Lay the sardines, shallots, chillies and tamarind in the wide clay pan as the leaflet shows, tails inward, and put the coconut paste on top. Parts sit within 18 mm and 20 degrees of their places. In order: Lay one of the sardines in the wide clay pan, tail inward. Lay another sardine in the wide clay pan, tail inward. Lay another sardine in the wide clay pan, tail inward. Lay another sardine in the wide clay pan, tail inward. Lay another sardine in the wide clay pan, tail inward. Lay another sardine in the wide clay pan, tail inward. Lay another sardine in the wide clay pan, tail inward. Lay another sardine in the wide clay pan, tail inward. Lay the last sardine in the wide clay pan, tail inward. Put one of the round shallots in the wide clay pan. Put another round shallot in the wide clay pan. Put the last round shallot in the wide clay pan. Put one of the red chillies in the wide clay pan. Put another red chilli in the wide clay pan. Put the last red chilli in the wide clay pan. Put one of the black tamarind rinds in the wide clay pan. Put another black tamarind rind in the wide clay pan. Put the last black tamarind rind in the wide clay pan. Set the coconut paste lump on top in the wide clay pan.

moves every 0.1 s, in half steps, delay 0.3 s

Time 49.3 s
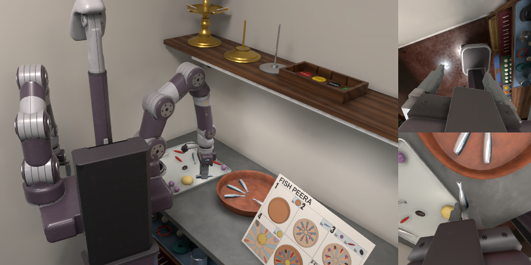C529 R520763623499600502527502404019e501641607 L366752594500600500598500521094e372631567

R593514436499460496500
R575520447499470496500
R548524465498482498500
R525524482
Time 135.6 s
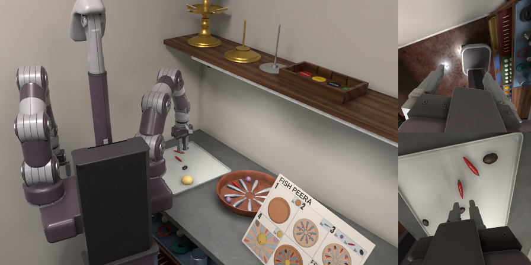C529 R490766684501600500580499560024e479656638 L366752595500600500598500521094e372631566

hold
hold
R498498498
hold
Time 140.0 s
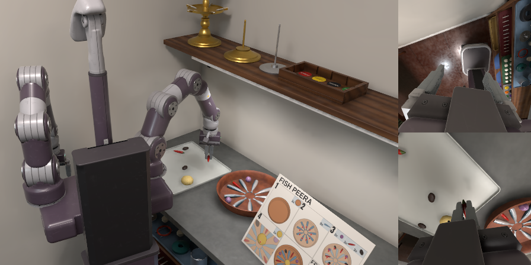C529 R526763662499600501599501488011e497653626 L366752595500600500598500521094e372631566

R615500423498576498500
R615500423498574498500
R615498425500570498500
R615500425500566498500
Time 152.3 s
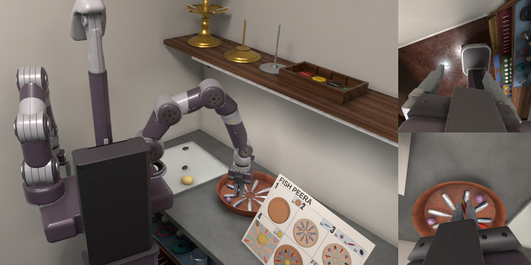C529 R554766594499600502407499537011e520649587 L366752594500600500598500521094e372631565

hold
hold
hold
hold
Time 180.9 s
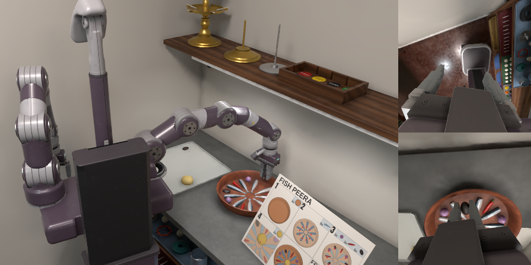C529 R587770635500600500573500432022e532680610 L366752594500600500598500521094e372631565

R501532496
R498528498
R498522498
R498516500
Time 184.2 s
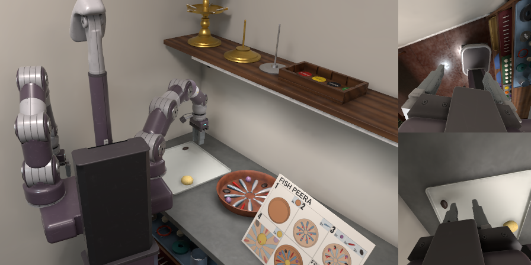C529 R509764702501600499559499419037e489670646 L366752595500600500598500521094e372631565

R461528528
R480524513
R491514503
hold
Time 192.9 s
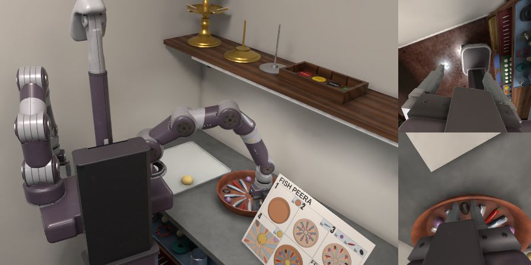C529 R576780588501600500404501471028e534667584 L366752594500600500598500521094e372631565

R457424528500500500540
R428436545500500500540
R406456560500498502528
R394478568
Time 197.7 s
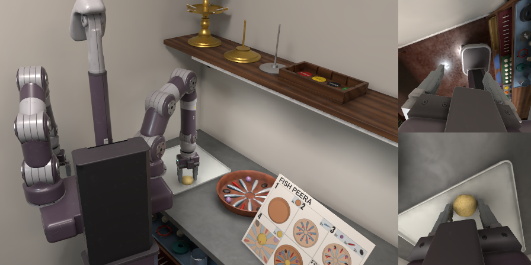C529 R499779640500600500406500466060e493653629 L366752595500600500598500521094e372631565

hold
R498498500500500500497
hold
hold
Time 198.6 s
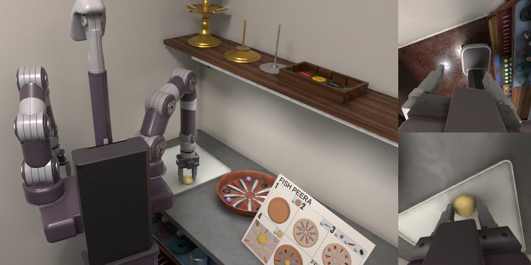C529 R499779640500600500406500467053e493653629 L366752595500600500598500521094e372631565

R498498498500500500497
R498498498500500500509
hold
R498498498502500500509
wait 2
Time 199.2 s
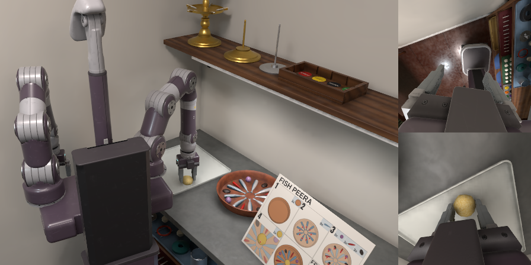C529 R499779640500600500406500467051e493653629 L366752595500600500598500521094e372631565

R498498498500500500500
hold
hold
R500498498500500500509
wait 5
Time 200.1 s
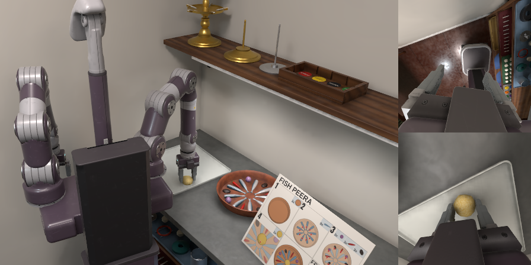C529 R499779640500600500406500467050e493653629 L366752595500600500598500521094e372631565

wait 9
R498480498
R505458497
R528434488
R556426476
R588442465
R612466457
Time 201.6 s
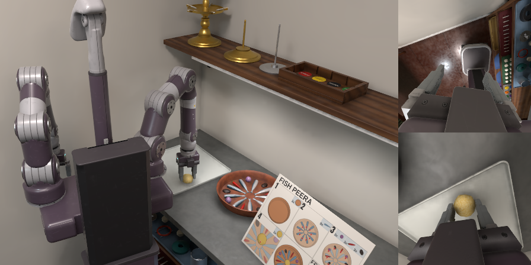C529 R499776640500600500406500467050e492650627 L366752595500600500598500521094e372631565

R625486455
R627496453
R627498453
R627498453
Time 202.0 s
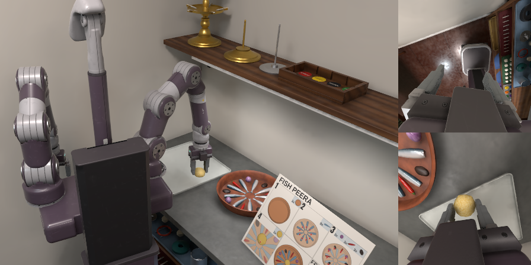C529 R516764634499600501406500467050e499642615 L366752594500600500598500521094e372631565

R625500455501500496500
R620502456
R605506460
R588510467
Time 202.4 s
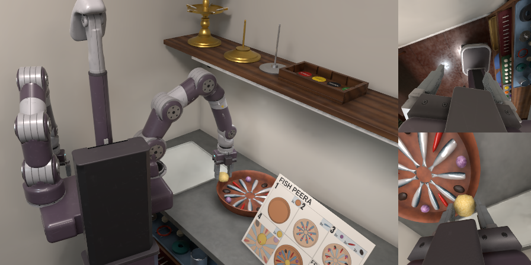C529 R542764624499600500406499467050e512646606 L366752595500600500598500521094e372631565

R558516477
R534516487
R515510494
hold
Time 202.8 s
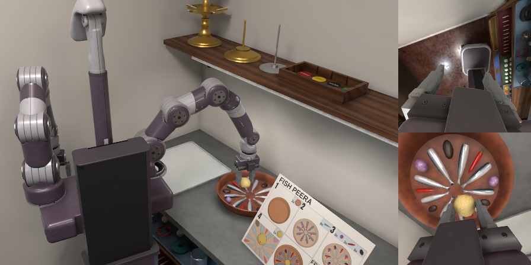C529 R564765616500600501406500467050e523653601 L366752594500600500598500521094e372631565

hold
hold
hold
hold
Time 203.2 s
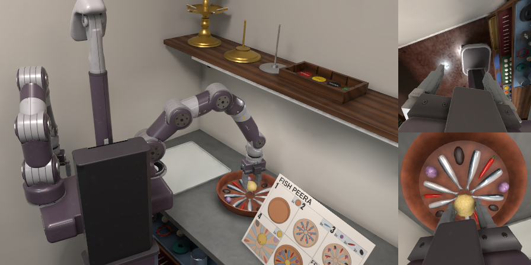C529 R568767615501600500406501467050e526657600 L366752594500600500598500521094e372631565

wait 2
R500498500
hold
R498498500
hold
R498500500
R498508500500500502500
R498518498
R499528496
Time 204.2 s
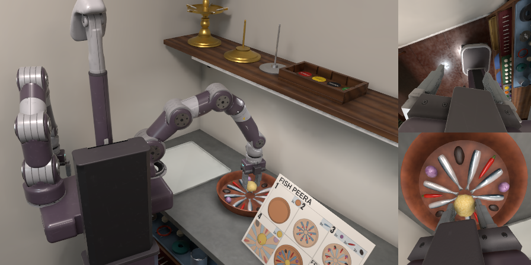C529 R569768615501600500406501467050e526657600 L366752594500600500598500521094e372631565

R499530496
R498528498
R498520500
R498514500
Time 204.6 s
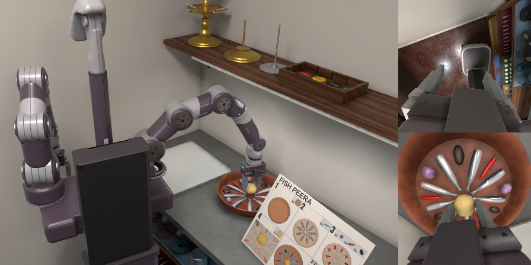C529 R569771615499600500406500467050e527660600 L366752594500600500598500521094e372631565

R498506500500500500511
hold
R498498500
hold
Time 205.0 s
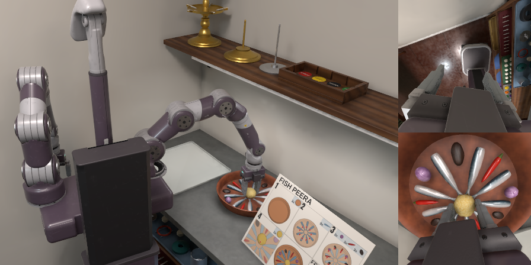C529 R569777615500600500406500467050e529664601 L366752594500600500598500521094e372631565

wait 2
R498478500
R496454499500498498533
R492422501500490498500
R484398501500480500500
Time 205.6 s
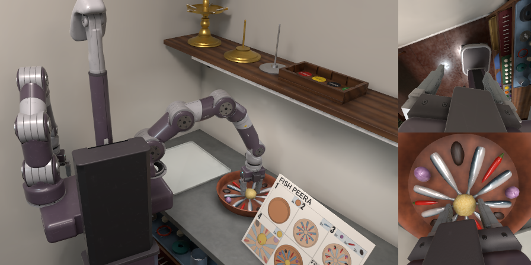C529 R569777615499600500406499467061e529664601 L366752594500600500598500521094e372631565

R471386504500456500500
R459390506500434500500
R448400508500422502500
R444408511500422502500
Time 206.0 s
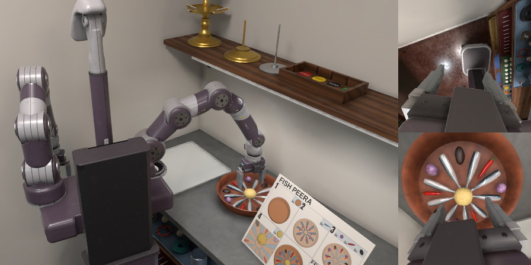C529 R567763615500600500408500460094e523653599 L366752594500600500598500521094e372631565

R442420511500436502500
R442434509500454502500
R452452507500474502500
R467468505500488502500
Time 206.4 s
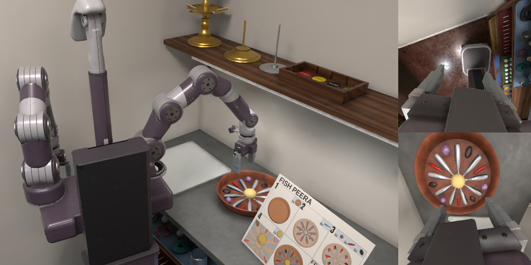C529 R557742617501600500439501421094e509638597 L366752594500600500598500521094e372631565

R483484503
hold
hold
hold
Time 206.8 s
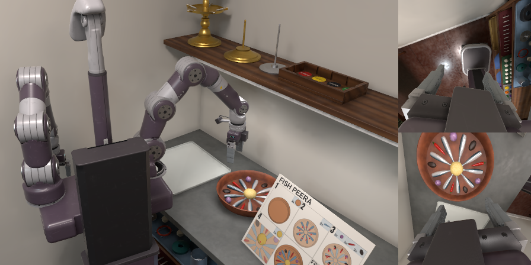C529 R548731618501600500458501409094e499630595 L366752594500600500598500521094e372631565

hold
R496498497
hold
hold
hold
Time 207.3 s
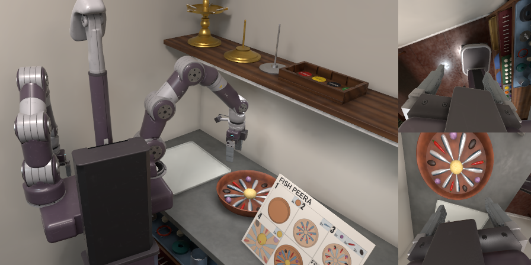C529 R548731619500600500458500409094e499630595 L366752594500600500598500521094e372631565

hold
hold
hold
hold
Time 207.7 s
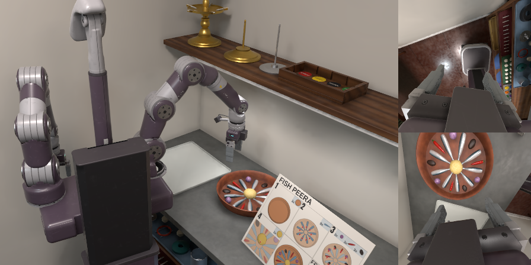C529 R547731618500600500458500409094e499630595 L366752594500600500598500521094e372631565

hold
hold
hold
hold
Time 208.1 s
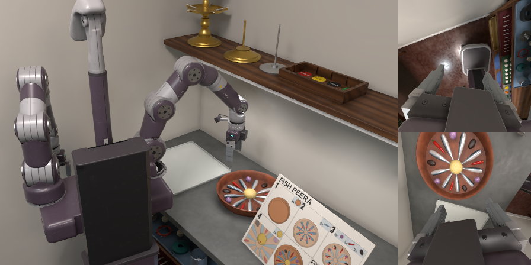C529 R547731618500600500458500409094e499630595 L366752594500600500598500521094e372631565

done
